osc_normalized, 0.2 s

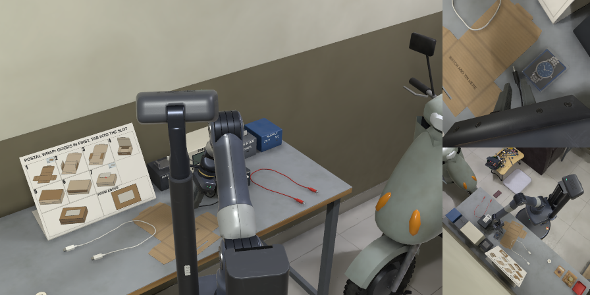R 539 101 34, -9 38 -92, 97 24 0, 22. Base. Camera -1000 165 1241, 84 -9 -53, -12 -99 -2

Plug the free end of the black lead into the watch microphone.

[-0.011, 0.024, -0.076, 0.000, 0.000, 0.000, 0.60, 0.000, 0.000, 0.000]
